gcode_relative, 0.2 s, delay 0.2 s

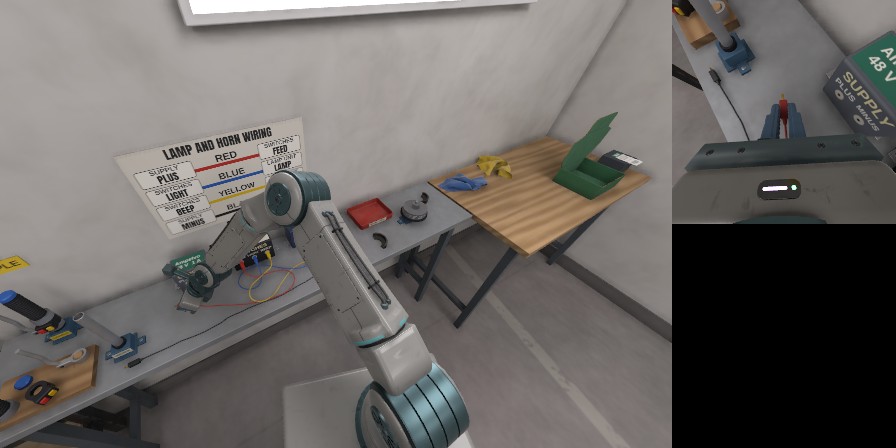R 468 512 66, 11 65 -75, 99 -17 0, 11. Camera 4 134 780, 70 -14 -70, -20 -98 0

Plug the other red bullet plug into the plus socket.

G91 G1 X4.1 Y-0.6 Z3.3 A0.0 B-0.3 C-8.1 S0.0
